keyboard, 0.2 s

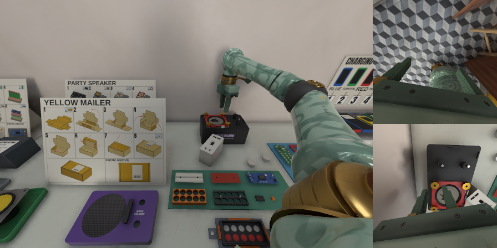R 183 306 599, -1 100 0, 26 0 -96, 34. L -416 629 -128, 0 100 0, 59 0 81, 110. Base. Head -44 34. Camera 1269, 0 56 83, 100 0 0

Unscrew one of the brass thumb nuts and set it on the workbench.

R> d2 f2 w1 e3
